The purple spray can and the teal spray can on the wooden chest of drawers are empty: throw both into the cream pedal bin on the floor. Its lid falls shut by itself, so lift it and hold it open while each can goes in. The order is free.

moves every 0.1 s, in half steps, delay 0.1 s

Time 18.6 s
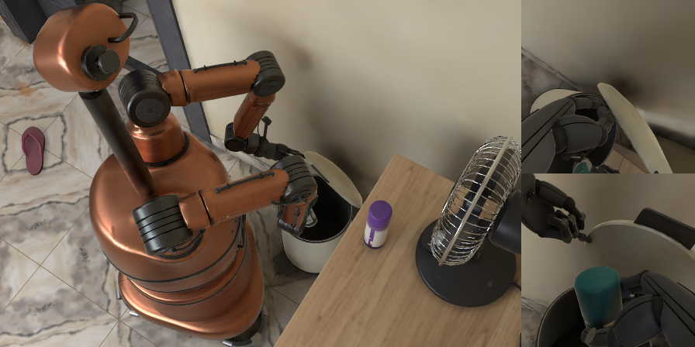C563 R487957458470589536575499566041t513513605i518565605m504567605r490566602e485842416 L489938484589504454482411458000t527434579i524408602m504467554r492468549e468844498

R509560528503494497500 Li501499500
R509554528503496497500
R506542523503496497500
R506530514
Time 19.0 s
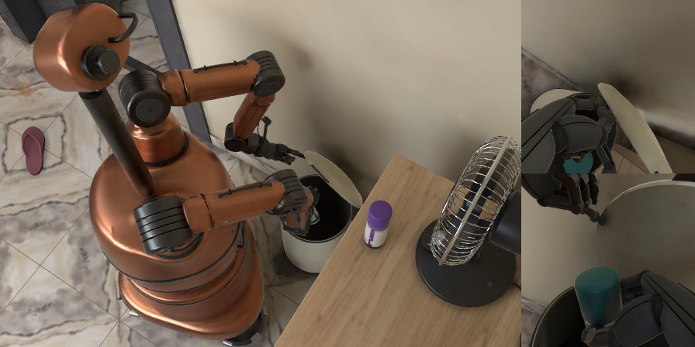C563 R489971466470588537571495570041t513513605i518565605m504567605r490566602e478860416 L489939484589505454482411458000t527434579i524407602m504467554r492468549e468844498

R504516507501498499500t500510498i500494499m500496499r500498500
R500506503t499500500i500499500m500499500r500499500
R499500501500500500500t500498500i500502500m500502500r500502500 Li500500499
Rt500497500i500505500m500505500r500505500
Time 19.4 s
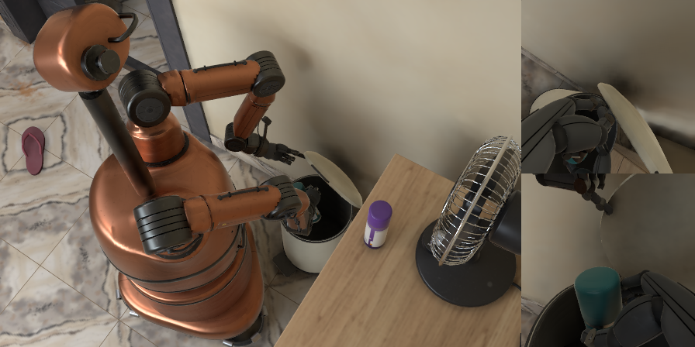C563 R489974467469588537570494571043t513511604i518565605m503567605r490566602e476863416 L489939484589504454482411458000t527434579i524407602m504467554r492468549e468844498

Rt500492500i500510500m500509500r500509500 Li501499499
Rt500493500i500508500m500507500 Li501500499
Rt500495500m500503500
Rt500499500i500501500
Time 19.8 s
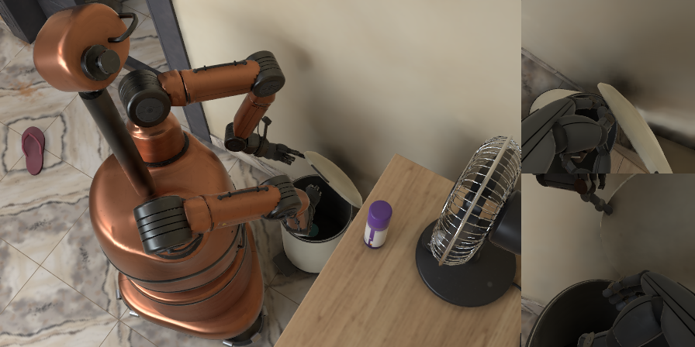C563 R489974467469588537570494571058t513504605i518574605m503575606r490574602e476863416 L489939484589504454482411458000t527434579i524407601m504467554r492468549e468844498

Li500501500
Li501500500
Li500499500
hold
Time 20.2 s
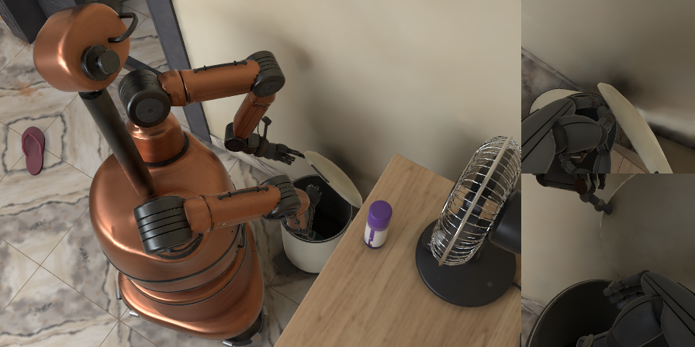C563 R489974467469588537570494571058t513504605i518575605m503575605r490575602e476863416 L489939484589504454482411458000t527434579i524407601m504467554r492468549e468844498

hold
R499490493500502500500 Li500502501
R497476486499502501500
R494454477496504501500
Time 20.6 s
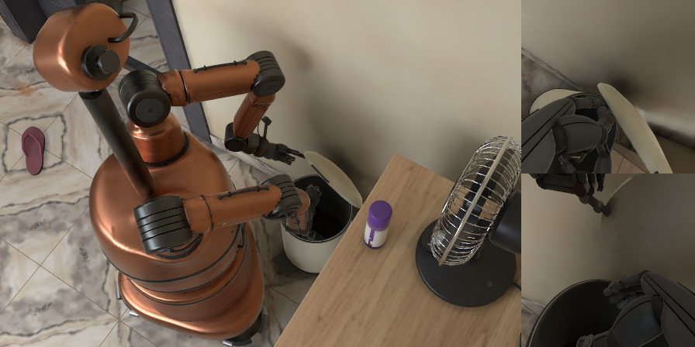C563 R489973466470588537571495570058t513504605i518575605m503575605r490575602e477862416 L489939484589504454482411458000t527434579i524407601m504467554r492468549e468844498

R491436469496506501500
R488422460496508501500
R487416459496510504500
R488412458496510504500
